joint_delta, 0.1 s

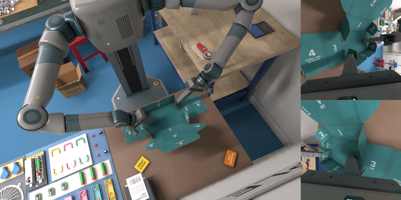R joints 84 32 -121 111 77 -23 81, 501 7 17, 0 62 -78, 0 -78 -62, 0. L joints 83 62 -118 117 115 -28 27, 461 182 54, 0 -71 -71, 0 -71 71, 0. Torso joints 736. Base. Camera 890 -40 999, -47 7 -88, 36 92 -12

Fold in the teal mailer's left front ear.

R497496498495499499499501 L510454462512448556570501 B500500500
